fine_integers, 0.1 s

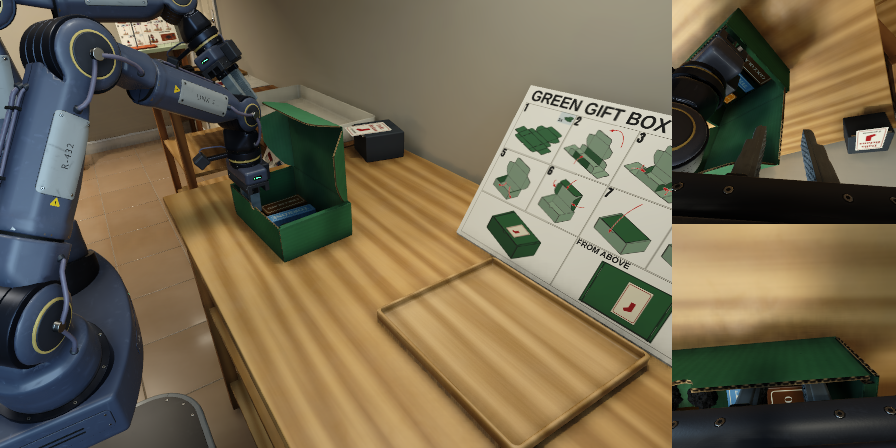R 462 61 17, -3 -1 -100, -6 100 0, 28. L 525 165 235, 41 -31 -86, 61 80 0, 36. Base. Camera 233 -760 478, 40 76 -52, 87 -50 -6
46197,6138,1679,873,-31147,76,2847,52472,16477,23515,8417,24880,-2247,3579,0,0,0

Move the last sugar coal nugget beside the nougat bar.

46319,6183,2578,874,-31198,42,1948,52470,16477,23516,8416,24883,-2251,3579,4,6,-1
